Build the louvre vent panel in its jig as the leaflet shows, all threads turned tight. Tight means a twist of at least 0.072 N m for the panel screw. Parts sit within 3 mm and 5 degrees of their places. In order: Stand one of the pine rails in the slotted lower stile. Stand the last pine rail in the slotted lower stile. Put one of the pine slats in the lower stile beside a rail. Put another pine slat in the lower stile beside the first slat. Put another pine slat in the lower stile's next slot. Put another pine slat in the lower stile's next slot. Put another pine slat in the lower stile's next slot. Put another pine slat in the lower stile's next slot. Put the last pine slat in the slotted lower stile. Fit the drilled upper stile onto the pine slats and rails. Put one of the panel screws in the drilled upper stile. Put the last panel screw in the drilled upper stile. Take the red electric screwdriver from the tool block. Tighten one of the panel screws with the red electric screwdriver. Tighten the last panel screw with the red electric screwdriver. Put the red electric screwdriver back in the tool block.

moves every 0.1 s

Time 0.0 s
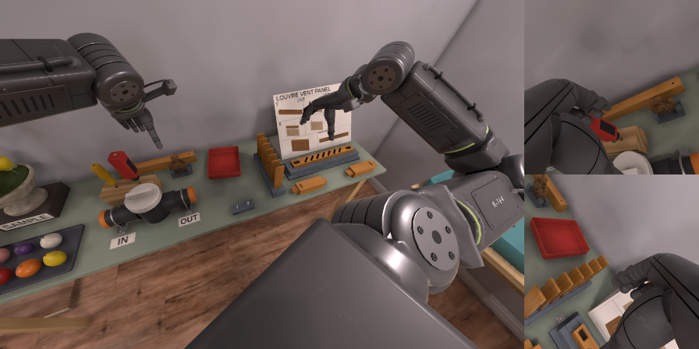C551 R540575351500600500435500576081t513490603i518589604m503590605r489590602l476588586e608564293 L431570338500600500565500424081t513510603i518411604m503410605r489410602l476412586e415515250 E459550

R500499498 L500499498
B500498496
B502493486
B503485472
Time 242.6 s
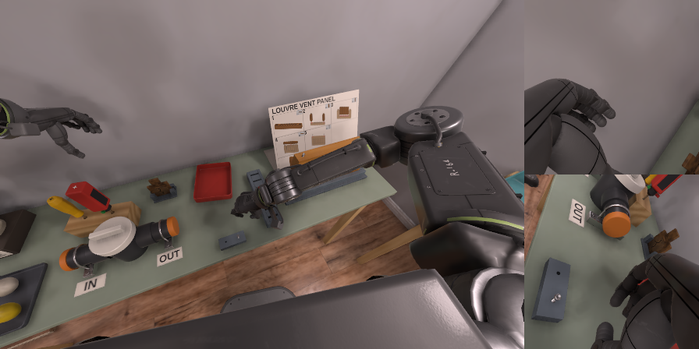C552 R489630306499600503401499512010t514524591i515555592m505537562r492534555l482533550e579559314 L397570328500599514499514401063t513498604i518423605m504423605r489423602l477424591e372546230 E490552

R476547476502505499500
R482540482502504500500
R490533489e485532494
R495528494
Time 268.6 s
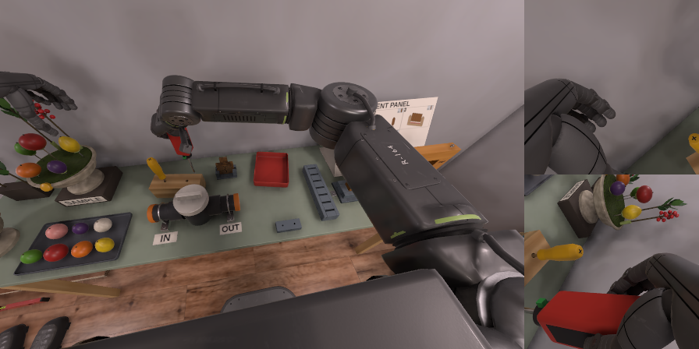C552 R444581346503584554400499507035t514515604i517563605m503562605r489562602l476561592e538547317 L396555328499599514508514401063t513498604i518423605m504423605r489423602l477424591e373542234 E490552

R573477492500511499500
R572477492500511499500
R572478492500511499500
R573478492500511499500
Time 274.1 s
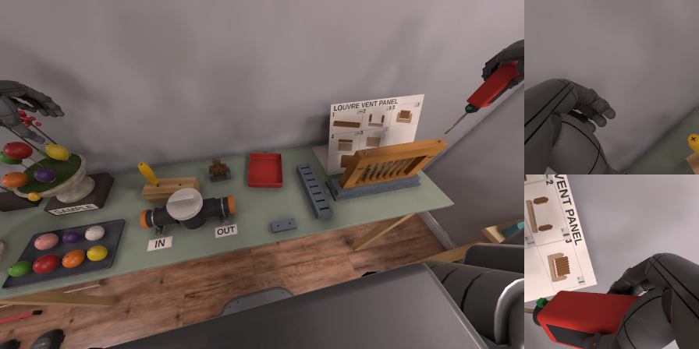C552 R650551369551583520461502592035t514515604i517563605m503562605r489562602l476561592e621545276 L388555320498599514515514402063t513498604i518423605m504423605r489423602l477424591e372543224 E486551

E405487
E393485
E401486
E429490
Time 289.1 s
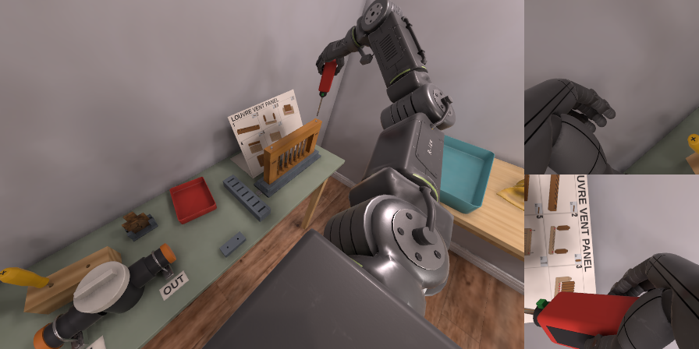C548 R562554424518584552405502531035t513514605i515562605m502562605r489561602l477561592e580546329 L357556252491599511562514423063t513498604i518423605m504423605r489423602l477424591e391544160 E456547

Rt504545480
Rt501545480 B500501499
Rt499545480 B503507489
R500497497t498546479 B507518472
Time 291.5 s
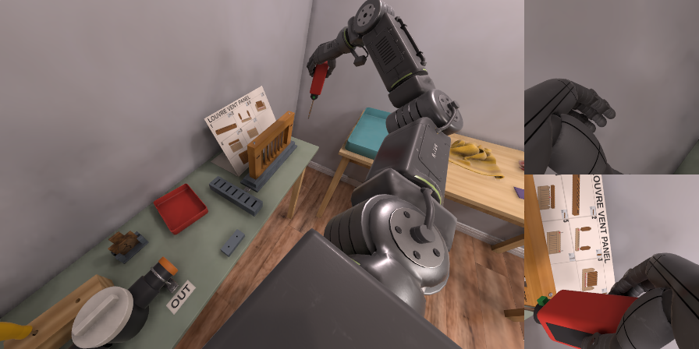C548 R551554417513584554402502520035t516514605i515562605m502561605r489560602l477560592e584548327 L357556252491599511562514423063t513498604i518423605m504423605r489423602l477424591e391544160 E456547

R444498462500483500500t499545481
R443498462500483500500t497545480
R442498462500483500500
R442498462499482500500
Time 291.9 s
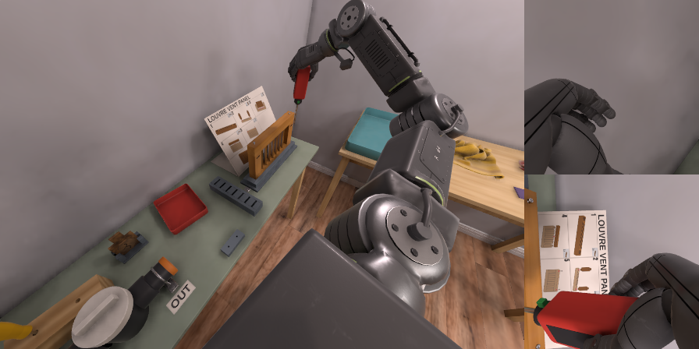C548 R533554406504583555400503502035t513514605i515562605m502561605r489561602l477560592e585549326 L357556252491599511562514423063t513498604i518423605m504423605r489423602l477424591e391544160 E456547

R443498462499482500500
R443498462499482500500t505544481
R443499462499483500500
R444499462500483500500
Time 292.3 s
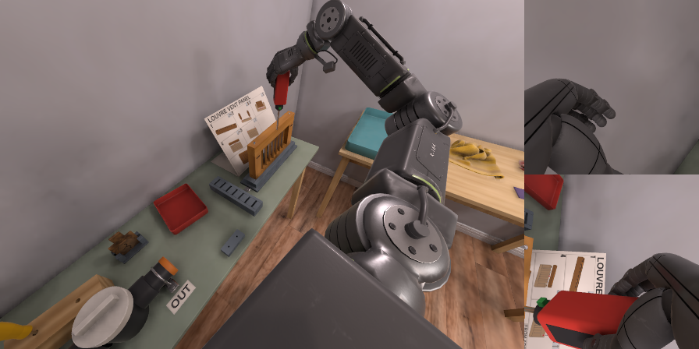C548 R515554395494584554401503483035t515514605i515562605m502561605r489561602l477560592e583549328 L357556252491599511562514423063t513498604i518423605m504423605r489423602l477424591e391544160 E456547

R447500465500484500500t501544481
R453501468500485500500t499544481
R462501475500488500500t497545481e486494508
R472501481500491500500
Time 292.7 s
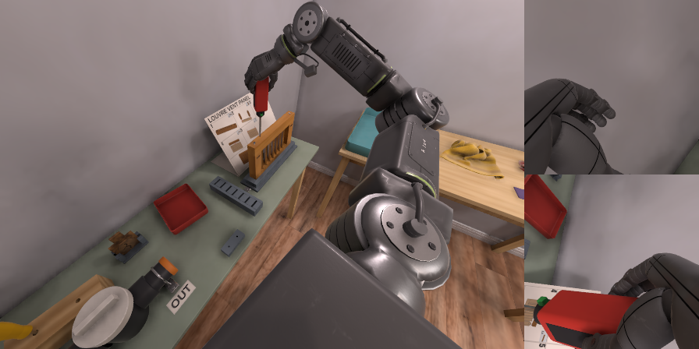C548 R499555386485584553405504468035t514514605i515562605m502561605r489561602l477560592e579548331 L357556252491599511562514423063t513498604i518423605m504423605r489423602l477424591e391544160 E456547

R484499488
R493499493
Rt505544482
hold
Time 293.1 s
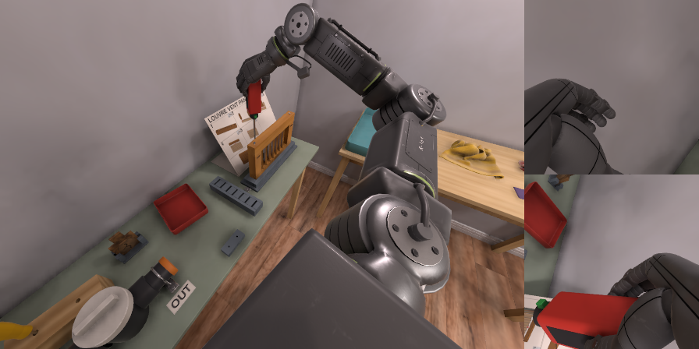C548 R495555383483584552407504464035t513513605i515562605m502561605r489561602l477561592e577547332 L358556252491599511562514423063t513498604i518423605m504423605r489423602l477424591e391544160 E456547

hold
Rt501544482
R500498498t498544482
R500499498t497545481
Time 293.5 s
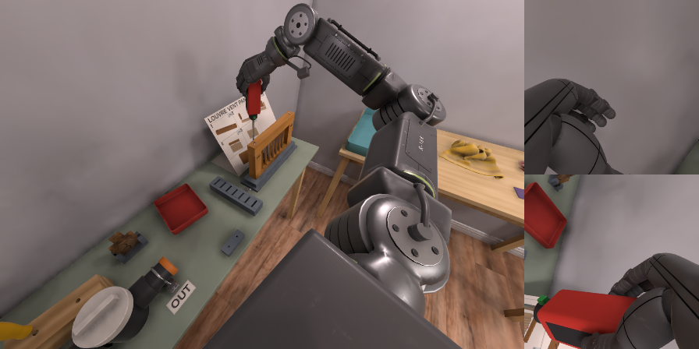C548 R495555383483584552407504464035t516514605i515562605m502561605r489560602l477560592e577547332 L357556252491599511562514423063t513498604i518423605m504423605r489423602l477424591e391544160 E456547

R500501498501500499500
R499503499
R499504499502500498500
R499504499502500498500t504544482
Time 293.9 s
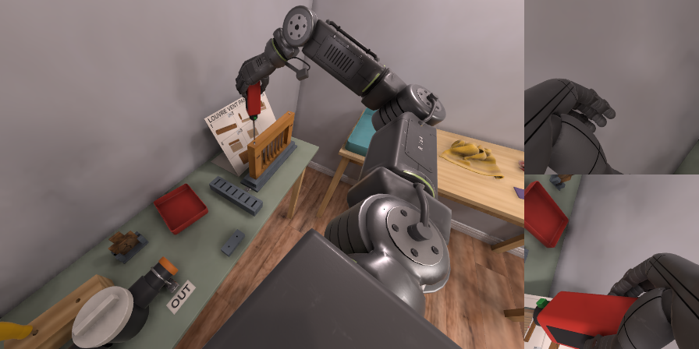C548 R494556383484584553407505464035t513514605i515562605m502561605r489561602l477560592e577547332 L357556252491599511562514423063t513498604i518423605m504423605r489423602l477424591e391544160 E456547

hold
hold
Rt501544482
Rt499544482
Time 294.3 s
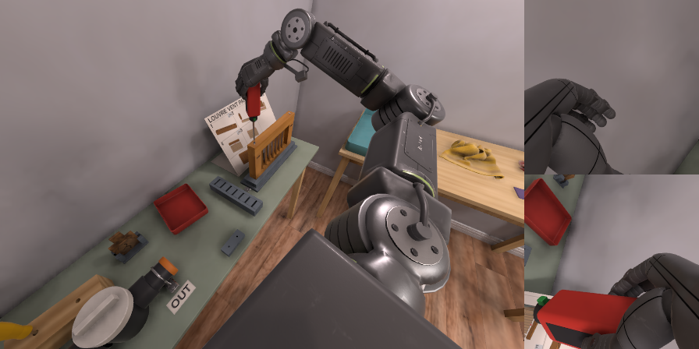C548 R494557383485583554407507464035t515514605i515562605m502561605r489560602l477560592e577547332 L357556252491599511562514423063t513498604i518423605m504423605r489423602l477424591e391544160 E456547

Rt498545482
hold
hold
hold
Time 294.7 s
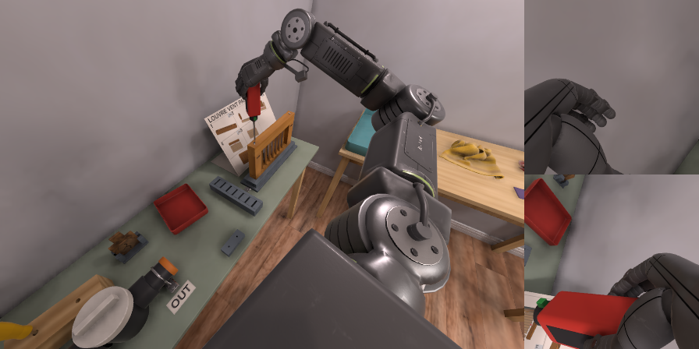C548 R494557383485583554407507464035t513513605i515562605m502561605r489561602l477560592e577547332 L357556252491599511562514423063t513498604i518423605m504423605r489423602l477424591e391544160 E456547

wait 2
R502498498500500501500
R502498497499500502500
hold
R502499498
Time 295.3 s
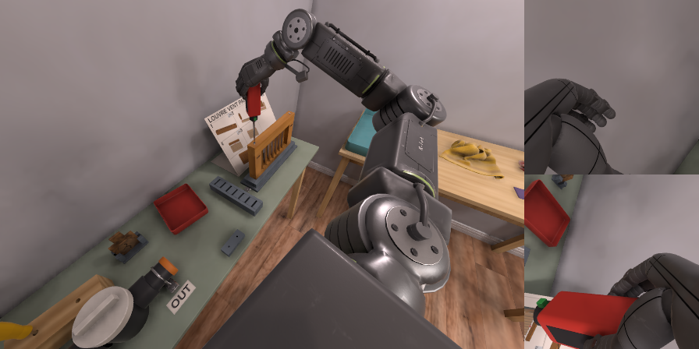C548 R494557383484583553407505464035t513513605i515562605m502561605r489561602l477560592e578547331 L357556252491599511562514423063t513498604i518423605m504423605r489423602l477424591e391544160 E456547

hold
hold
hold
R500500499
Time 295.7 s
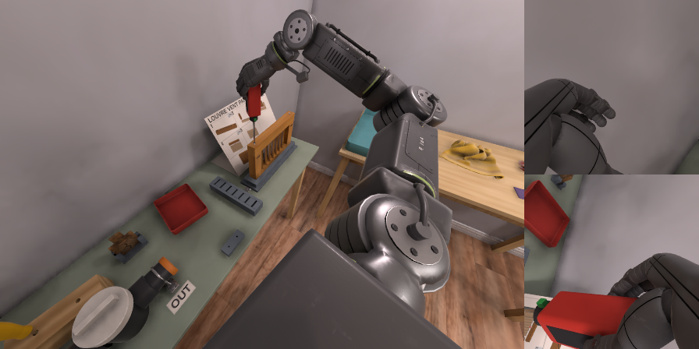C548 R494558383484583553407505464036t513513605i515562605m502561605r489561602l477560592e578547331 L357556252491599511562514423063t513498604i518423605m504423605r489423602l477424591e391544160 E456547

R500502499
R500503499
R501503498
R501504498
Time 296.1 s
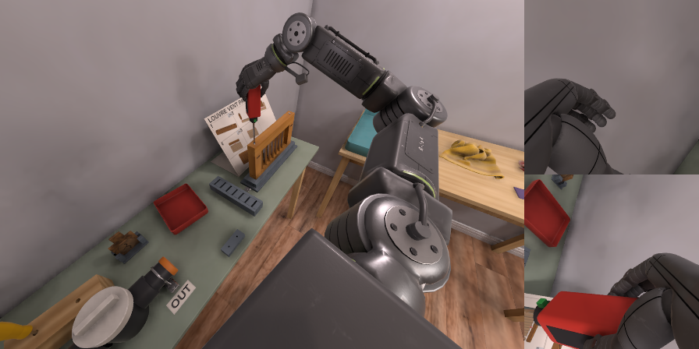C548 R494559383484583553407505464036t513513605i515562605m502561605r489561602l477560592e578548331 L357556252491599511562514423063t513498604i518423605m504423605r489423602l477424591e391544160 E456547

R501504498
R501505498
R501506499
R501506500
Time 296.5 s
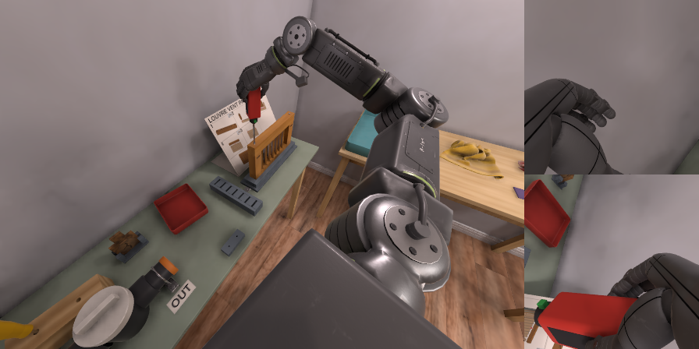C548 R494560383483583553407504464036t511513605i515561605m502561605r489561602l477561592e579548332 L357557252491599511562514423063t513498604i518423605m504423605r489423602l477424591e391544161 E456547

Rt506545482
hold
Rt507545483
hold
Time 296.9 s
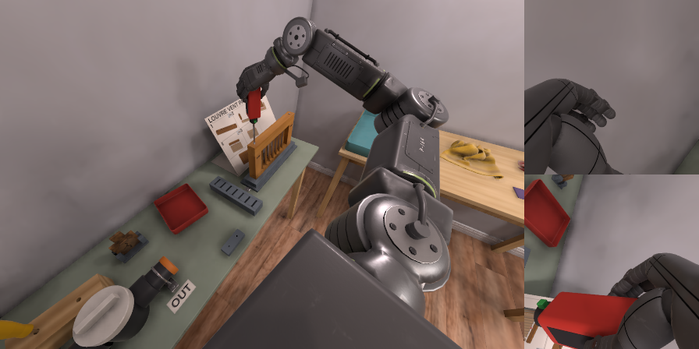C548 R494560383483583553407504464036t513513605i515561605m502561605r489561602l477560592e579548332 L357557252491599511562514423063t513498604i518423605m504423605r489423602l477424591e391544161 E456547

hold
hold
hold
hold
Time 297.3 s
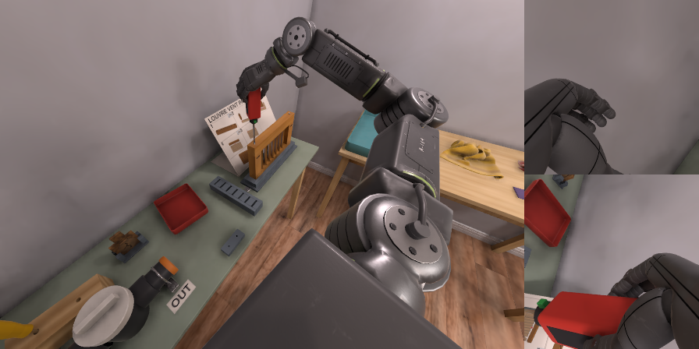C548 R494560383483583553407505464035t513513605i515561605m502561605r489561602l477560592e578548332 L357557252491599511562514423063t513498604i518423605m504423605r489423602l477424591e391544161 E456547

hold
hold
hold
hold
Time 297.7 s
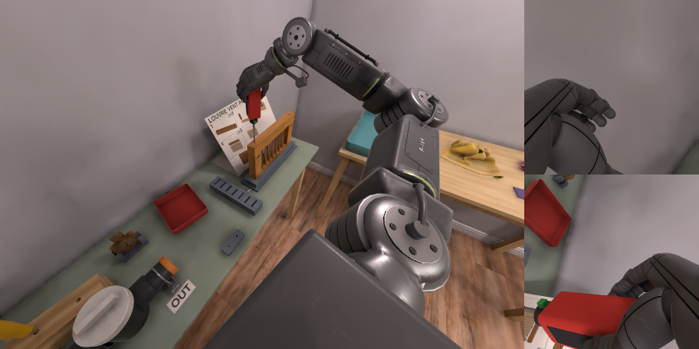C548 R494560383483583553407505464035t513513605i515561605m502561605r489561602l477560592e578548332 L357557252491599511562514423063t513498604i518423605m504423605r489423602l477424591e391544161 E456547

hold
hold
hold
hold
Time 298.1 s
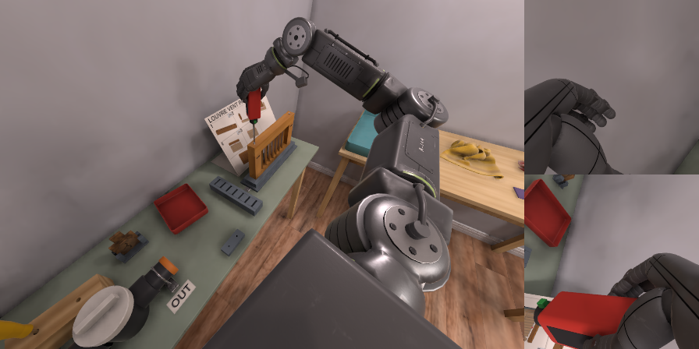C548 R494560383483583553407505464035t513513605i515561605m502561605r489561602l477560592e578548332 L357556252491599511562514423063t513498604i518423605m504423605r489423602l477424591e391544161 E456547

hold
hold
hold
hold
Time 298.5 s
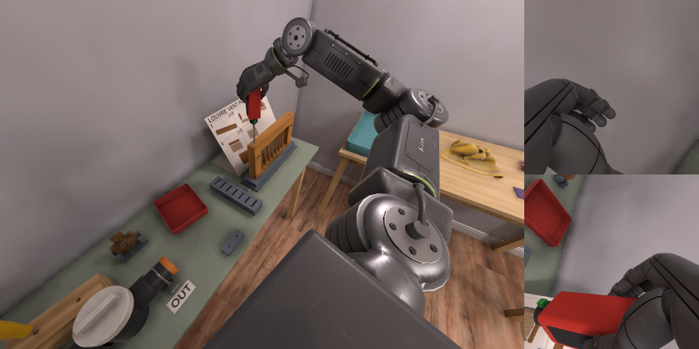C548 R494560383483583553407505464035t513513605i515561605m502561605r489561602l477560592e578548332 L357556252491599511562514423063t513498604i518423605m504423605r489423602l477424591e391544161 E456547

hold
hold
hold
hold
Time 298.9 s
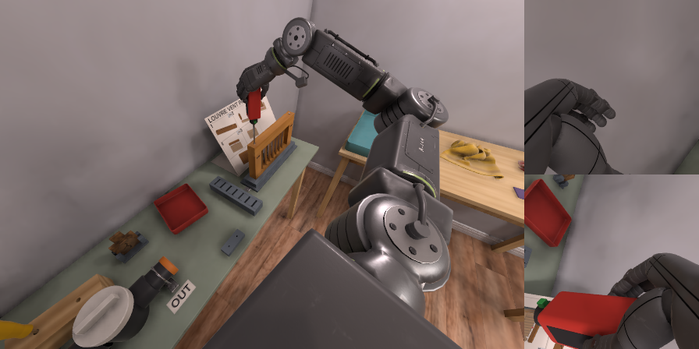C548 R494560383484583553407505464035t514513605i515561605m502561605r489561602l477560592e578548331 L357556252491599511562514423063t513498604i518423605m504423605r489423602l477424591e391544161 E456547

hold
hold
hold
hold
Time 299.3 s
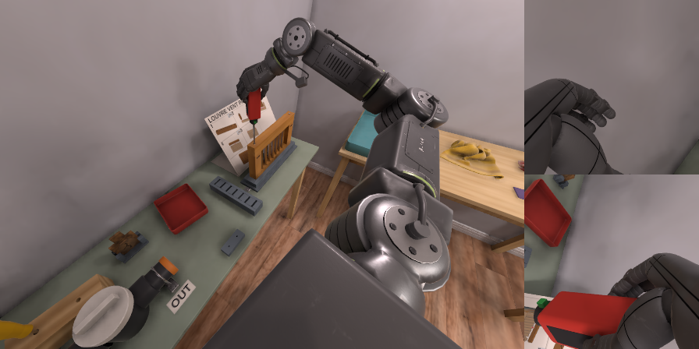C548 R494560383484583553407505464035t514513605i515561605m502561605r489561602l477560592e578548331 L357556252491599511562514423063t513498604i518423605m504423605r489423602l477424591e391544161 E456547

hold
hold
hold
hold
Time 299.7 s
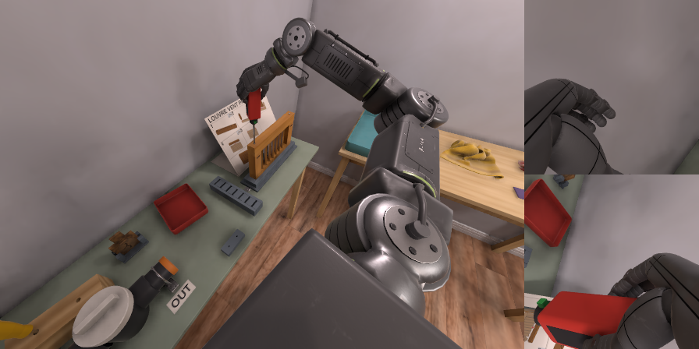C548 R494560383484583553407505464035t514513605i515561605m502561605r489561602l477560592e578548331 L357556252491599511562514423063t513498604i518423605m504423605r489423602l477424591e391544161 E456547

hold
hold
hold
hold
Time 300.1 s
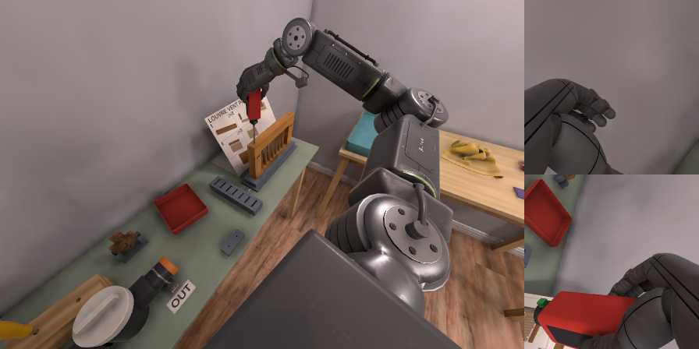C548 R494560383484583553407505464035t514513605i515561605m502561605r489561602l477560592e579548331 L357556252491599511562514423063t513498604i518423605m504423605r489423602l477424591e391544161 E456547

hold
hold
hold
hold
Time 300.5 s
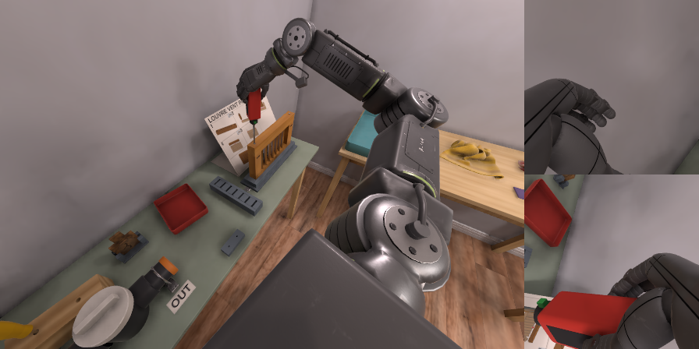C548 R494560383484583553407505464035t514513606i515561605m502561605r489561602l477560592e579548331 L357556252491599511562514423063t513498604i518423605m504423605r489423602l477424591e391544161 E456547

hold
hold
hold
hold
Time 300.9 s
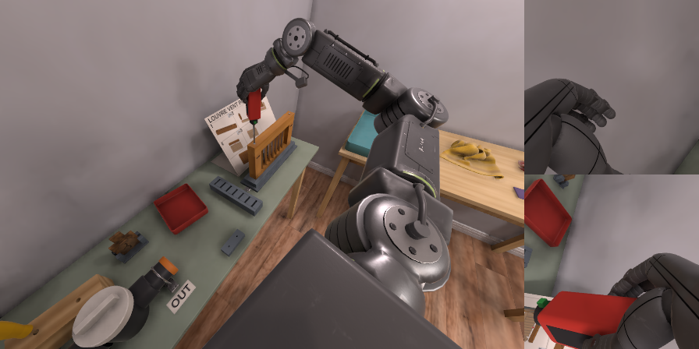C548 R494560383484583553407505464035t514513606i515561605m502561605r489561602l477560592e579548331 L357556252491599511562514423063t513498604i518423605m504423605r489423602l477424591e391544161 E456547

hold
hold
hold
hold
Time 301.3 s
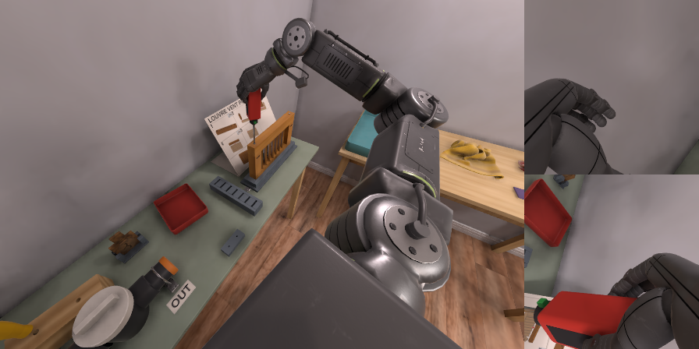C548 R494560383484583553407505464035t514513606i515561605m502561605r489561602l477560592e579548331 L357556252491599511562514423063t513498604i518423605m504423605r489423602l477424591e391544161 E456547

hold
hold
hold
hold
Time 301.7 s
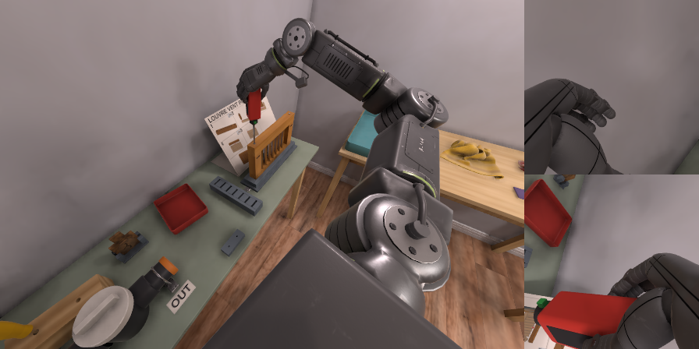C548 R494560383484583553407505463035t514513606i515561605m502561605r489561602l477560592e579548331 L357556252491599511562514423063t513498604i518423605m504423605r489423602l477424591e391544161 E456547

R500502500
hold
hold
hold
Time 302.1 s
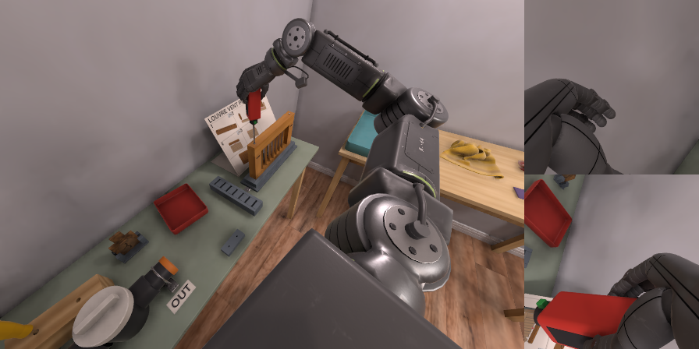C548 R494561383483583553407505463036t513513606i515561605m503561605r489561602l477560592e578548331 L357556252491599511562514423063t513498604i518423605m504423605r489423602l477424591e391544161 E456547

R501502500
hold
hold
hold
